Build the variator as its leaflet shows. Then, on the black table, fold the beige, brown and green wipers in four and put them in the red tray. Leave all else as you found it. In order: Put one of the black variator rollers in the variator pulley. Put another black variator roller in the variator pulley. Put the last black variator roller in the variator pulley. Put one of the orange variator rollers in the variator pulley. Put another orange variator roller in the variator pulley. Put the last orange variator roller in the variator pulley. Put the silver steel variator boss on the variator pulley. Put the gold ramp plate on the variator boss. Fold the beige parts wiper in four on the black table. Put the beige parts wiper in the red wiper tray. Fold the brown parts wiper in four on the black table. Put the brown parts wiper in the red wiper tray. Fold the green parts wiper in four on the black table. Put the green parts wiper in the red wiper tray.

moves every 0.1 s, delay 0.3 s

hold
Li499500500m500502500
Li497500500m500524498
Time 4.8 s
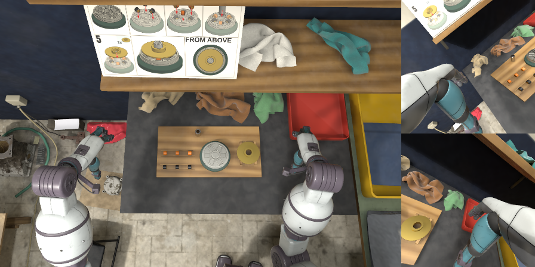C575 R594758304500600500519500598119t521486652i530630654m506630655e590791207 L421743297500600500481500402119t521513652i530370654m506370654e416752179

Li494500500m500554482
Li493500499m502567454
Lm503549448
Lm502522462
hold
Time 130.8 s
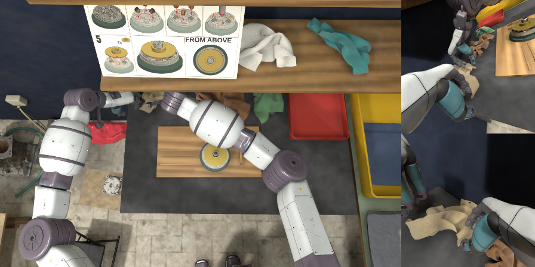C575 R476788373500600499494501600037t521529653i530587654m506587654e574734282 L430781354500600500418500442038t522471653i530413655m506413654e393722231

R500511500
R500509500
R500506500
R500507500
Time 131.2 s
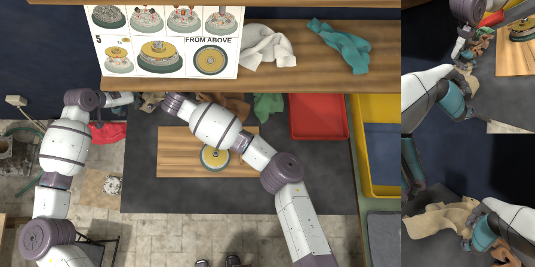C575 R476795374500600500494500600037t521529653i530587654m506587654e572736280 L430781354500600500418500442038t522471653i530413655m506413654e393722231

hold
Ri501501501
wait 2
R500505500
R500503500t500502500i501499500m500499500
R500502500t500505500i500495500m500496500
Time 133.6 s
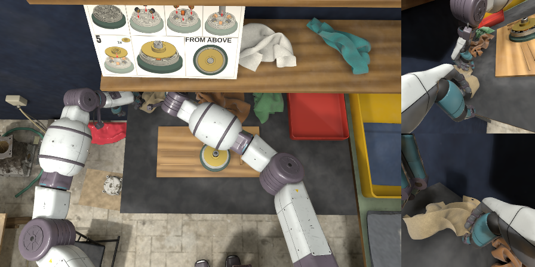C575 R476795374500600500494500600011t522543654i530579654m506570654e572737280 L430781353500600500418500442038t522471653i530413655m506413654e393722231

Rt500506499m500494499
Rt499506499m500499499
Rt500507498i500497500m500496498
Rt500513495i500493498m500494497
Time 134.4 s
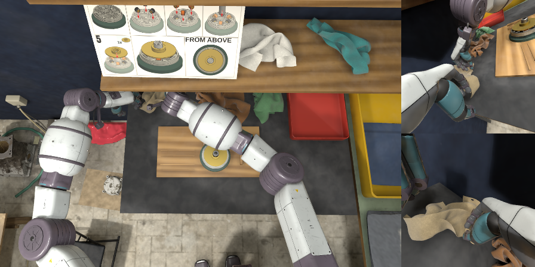C575 R475795374500600500494500600001t522551654i530578654m506565655e572737280 L430781353500600500418500442038t522471653i530413655m506413654e393722231

hold
R501501499
R501498499e502495503
R501493500e502494503
R501489500e501494503
R500487500e501495502
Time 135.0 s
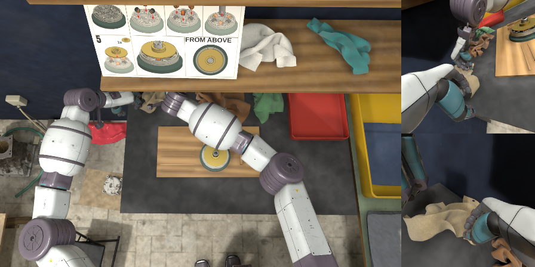C575 R476794374500600500494500600000t523553653i530576654m506565655e572737280 L430781353500600500418500442038t522471653i530413655m506413654e393722231

R500488500500498500500e503495503
R501490499500493500500
R502491497500488500500
R504491494500485500500
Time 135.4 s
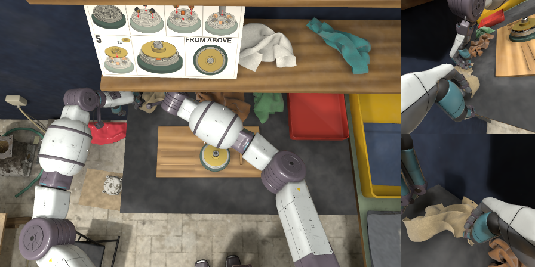C575 R476790374500600500494500600000t525554653i530575654m506562655e574734281 L430781354500600500418500442038t522471653i530413655m506413654e393721231

R506491492499484500500
R507492489499483500500
R508493487499483500500
R509494484500484501500
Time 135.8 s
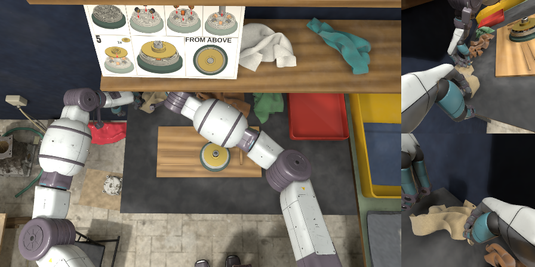C575 R476787373500600501480499598000t525554653i530575654m506562654e578734282 L430781354500600500418500442038t522471653i530413655m506413654e393722231

R510494482499484501500e529499499
R512495480499484501500e530498499
R512495480499484500500
R511498481499487500500
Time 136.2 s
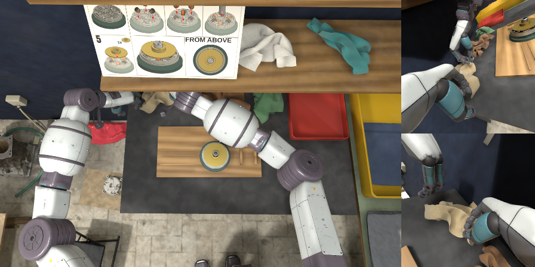C575 R479784368500600501458499591000t525554653i530575654m506562654e588734282 L430781354500600500418500442038t522471653i530413655m506413654e393722231

R508498486499490500500
R505499491499494500500
R502500496499497500500
R501500498
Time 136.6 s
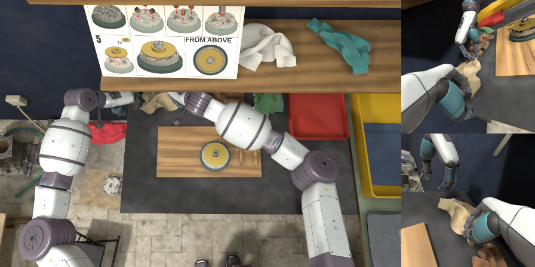C575 R484782360500600501440499580000t525555653i530575654m506562654e599734281 L430781354500600500418500442038t522471653i530413655m506413654e393721231

hold
hold
hold
L503500501500497500500
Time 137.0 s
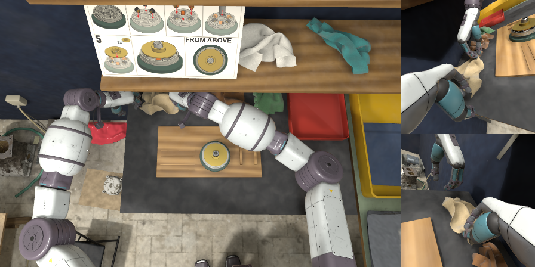C575 R485782357500600500436500577000t525555653i530575654m506562654e602734281 L430781354500600500418500442038t522471653i530413655m506413654e393721231

L506500502500493500500
L510500504500489500500
L512500506501486500500
L513501506501484500500
L512501505501483500500
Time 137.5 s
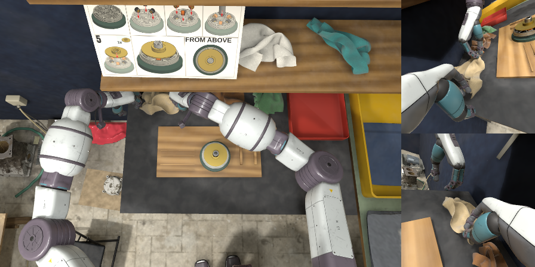C575 R485782357500600500436500577000t525555653i530575654m506562654e602734281 L431781354500600500421500439038t522471653i530413655m506413654e393722231

L512500505500483500500
L511500505500483500500
L510501504501484500500e496494498
L508502503501484500500e496495498
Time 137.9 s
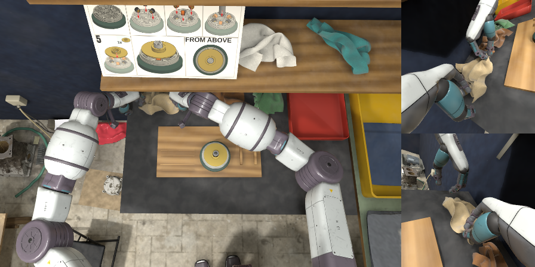C575 R485781357500600500436500577000t525555653i530575654m506562654e602734281 L436781356500600500436500423038t522471653i530413655m506413654e392721229

L506501502501484500500
L505502502500483500500
L503502502500485500500
L502503501500487500500
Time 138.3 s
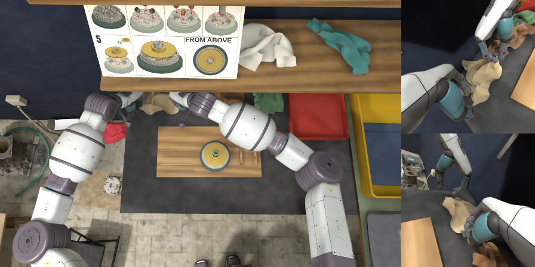C575 R485782357500600500436500577000t525555653i530575654m506562654e602734281 L440782358500600500455500411038t522471653i530413655m506413654e390720229

L501505500500489501500
L500508500500491501500
L500512500501493500500
L500515500501494500500
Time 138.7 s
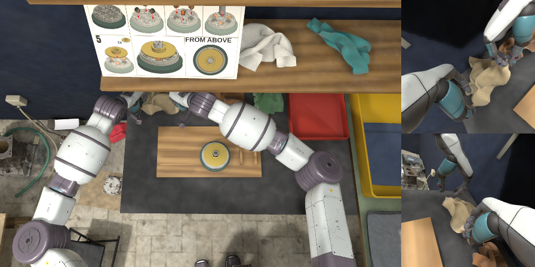C575 R485781357500600500436500577000t525555653i530575654m506562654e602734281 L442782359501600500475500403038t522471653i530413655m506413654e390720229

L500517499500494500500
L500518499500493500500
L500516500500494500500
L501511500500496501500
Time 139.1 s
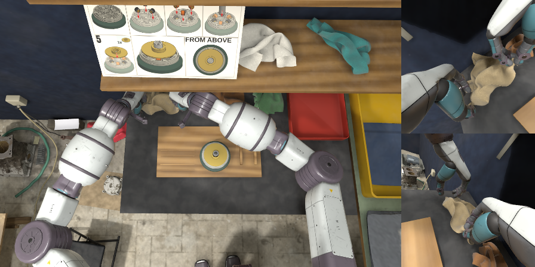C575 R485782357500600500436500577000t525555653i530575654m506562654e602734281 L441787359500600500486500401038t522471653i530413655m506413654e391722228

L500506500500498501500e501499502
L500504500
L499502500
Li500501500
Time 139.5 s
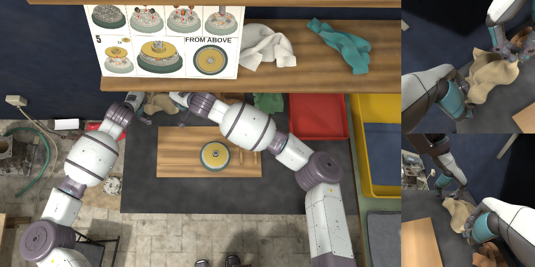C575 R485781357500600500436500577000t525555653i530575654m506562654e602734281 L442793359500600500494500400038t522471653i530413655m506413654e392725229

hold
hold
L500501501t500498500i500503500m500501500
hold
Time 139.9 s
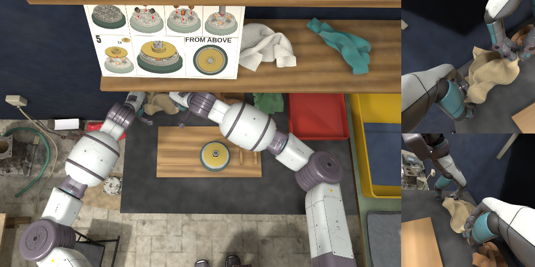C575 R485781357500600500436500577000t525555653i530575654m506562654e602734281 L442794359500600500495500400038t522471653i530412655m506413654e392725229

L500501502t500492499i500506499m500502500
L500500502t500498500i500503500m500502500
L500499503t500496500i500505500m500505500
Lt500497500i500504500
L500500502i500506500m500505500
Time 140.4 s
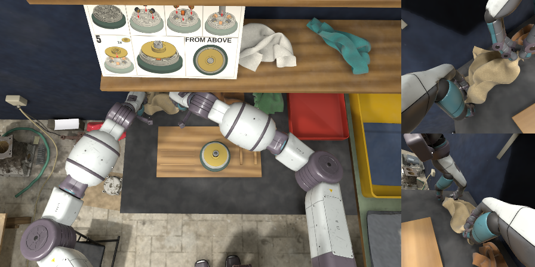C575 R485782357500600500436500577000t525555653i530575654m506562654e602734281 L442794359500600500495500400031t522467653i530416654m506414654e393725229

L500500502t500496500i500506500m500505500
L500500503i500505500m500505500
Lt499497500i500506500m500505500
L500500502t499496500i500505500m500505500
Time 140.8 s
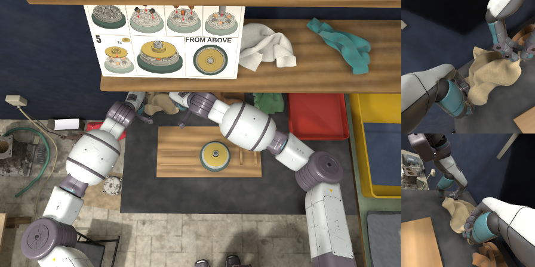C575 R485781357500600500436500577000t525555653i530575654m506562654e602734281 L442794360500600500495500400022t522464653i530422655m506420654e393725230

L500500502i500505500m500505500
L500500503t500496500i500506500m500505500
Lt500496500i500506500m500505500
Lt500496500i500507499m500505500
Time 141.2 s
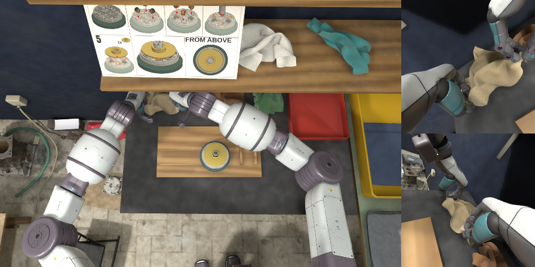C575 R485781357500600500436500577000t525555653i530575654m506562654e602734281 L441794361500600500495500400012t521460653i530428655m506426654e394725230

Lt500496500i500507499m500505500
L500500500t500495500m500505500
Lt500495500m500505500
Lt500494500m500505500
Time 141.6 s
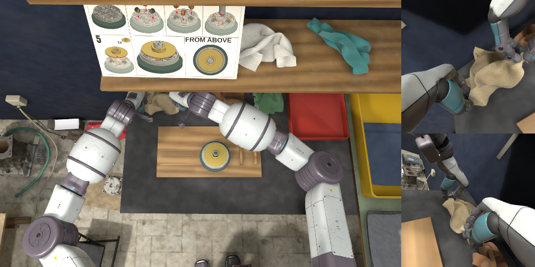C575 R485781357500600500436500577000t525555653i530575654m506562654e602734281 L442794361500600500495500400001t521455653i530436655m506433655e394725231

Lt500496499m500501500
Lt501489497i499509497m500502499
Lt502482494i499513495m500505497
Lt502478492i499516494m500506497
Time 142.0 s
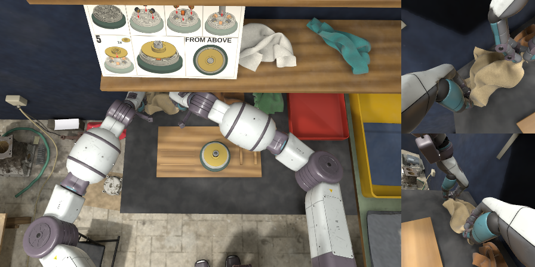C575 R485781357500600500436500577000t525555653i530575654m506562654e602734281 L442794361500600500495500400000t521454654i530435656m506438655e394725231

hold
Li498516494
hold
hold
hold
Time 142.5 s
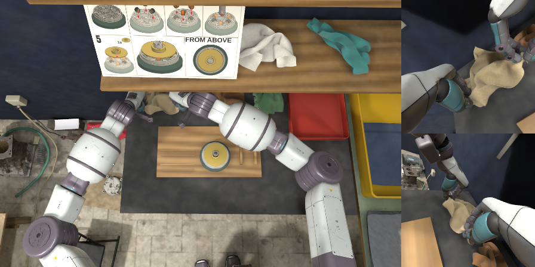C575 R485781357500600500436500577000t525555653i530575654m506562654e602734281 L442794361500600500495500400000t520451653i532437655m506442652e394725231

hold
L499497500
R500500499 L499494499
R500499498 L497489497
R500498496 L496487494
R500497495 L494484491
R500496492 L494484487
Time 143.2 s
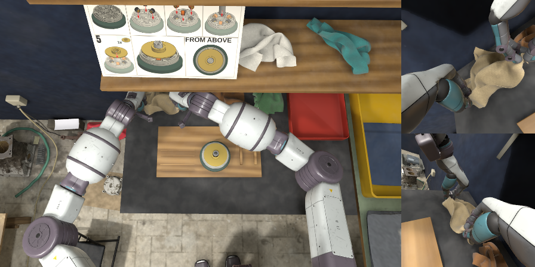C575 R485781357500600500436500577000t525555653i530575654m506562654e602734281 L441792361500600500495500400000t519451653i531437655m506441653e393724230

R500495487 L492482483500502500500
R500492480 L491482479499505500500
R500489472e513499498 L488481473499506499500e479486476
R500486465e514498498 L488480467500507499500e477485472
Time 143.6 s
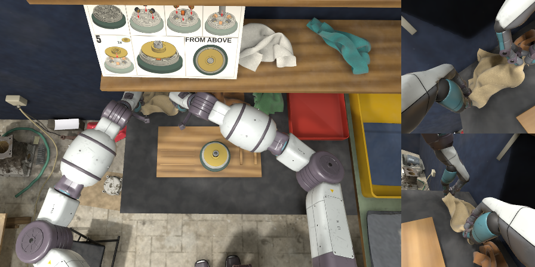C575 R485781355500600500436500577000t525555653i530575654m506562654e603734281 L439787358500600500495500400000t519451653i531437655m506441653e390722227

R500484463e514498498 L487479464500507500500e476485468
R500483464499499500500e511498498 L488478464499507500500e478486469
R500482469 L490477466499506499500e481485471
R499480472 L493476469499505499500
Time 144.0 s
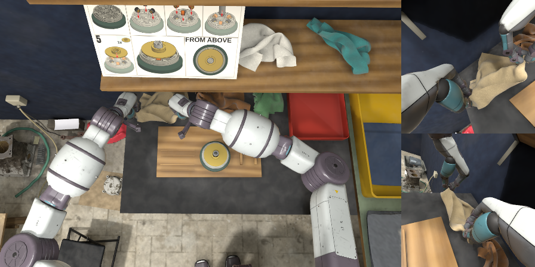C575 R485776345500600501436499577000t525555653i530575654m506562654e608734280 L435779348500600501487501401000t519451653i531437655m506441653e382718218

R499478475 L495475472499505499500
R500476476499499500500 L496473473499504500500
R500474477 L498470474499504500500
R500473477 L499469474499504500500
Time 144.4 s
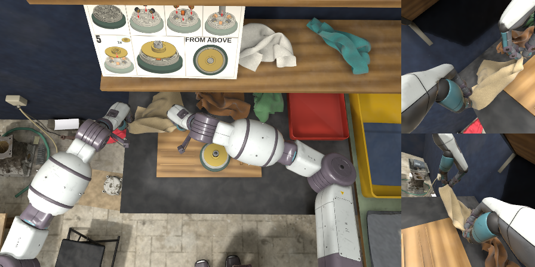C575 R485769332499600500435499576000t525555653i530575654m506562654e612733279 L431770334500600501479501402000t519451653i531437655m506441653e374712206

R500472477500499499500 L500469475499504499500
R500472478e500485506 L499470475499504499500
R499472478499498499500 L500469475499504499500
R500471478 L500469474499504500500e492484480
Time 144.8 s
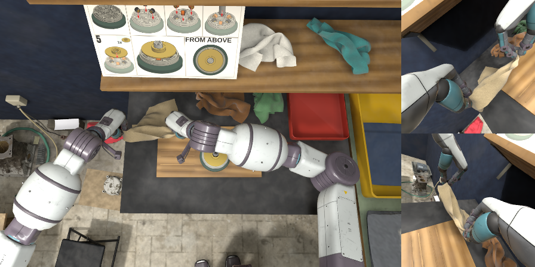C575 R485759322499600500435499576000t525555653i530575654m506562654e613731280 L431759323499600501473501404000t519451653i531437655m506441653e370707197

R500472477499499500500 L501471473499503500500
R501472477500499500500 L501472472
R502475476500498500500 L501474472
R502475477499497499500 L501474472499499500500
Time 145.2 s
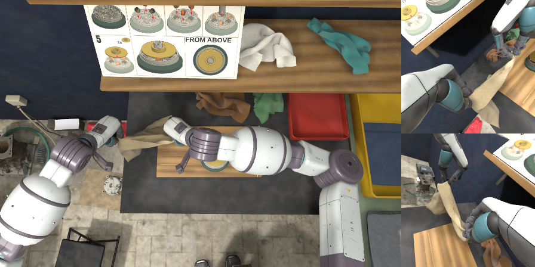C575 R485748313500600500433500574000t525555653i530575654m506562654e614725282 L430747313500600500468500405000t519451653i531437655m506441653e366701189

R502475477499497499500 L502474471499498499500
R503474476 L503474471500498499500
R504475476500498500500e500486504 L503474470500498500500
R504474476500497500500e500484504 L504475470499498500500
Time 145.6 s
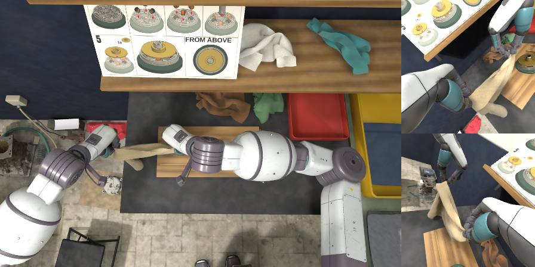C575 R486737304500600500432499573000t525555653i530575654m506562654e613721283 L431736301499600500467500405000t519451653i531437655m506441653e364696180

R505474477499497500500 L505475470499498500500
R505475476499497500500 L505476470499498500500
R505476476 L505477469499498500500
R505476477500498499500 L505477469499498499500
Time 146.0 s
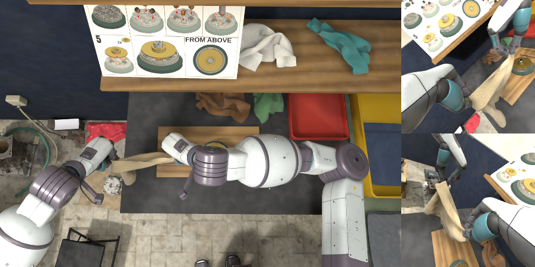C575 R487727294500600501429499570000t525555653i530575654m506562654e613716285 L432726289500600501470501405000t519451653i531437655m506441653e362692171

R504480481500498499500 L505481474499498499500
R503485485 L504486481
R502491492499499500500 L503493489
R502496497 L501496495500500500500
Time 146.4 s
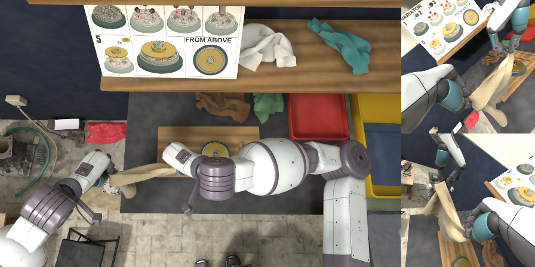C575 R490717284499600500427499568000t525555653i530575654m506562654e612711286 L434716277500600500473500404000t519451653i531437655m506441653e361688162

R501499499
hold
hold
hold
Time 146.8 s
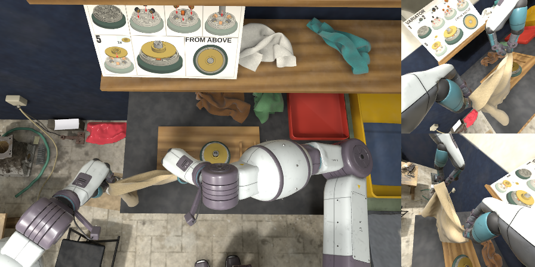C575 R491712280499600500426500567000t525555653i530575654m506562654e612708287 L436712271500600500474500403000t519451653i531437655m506441653e361687158

hold
hold
hold
hold
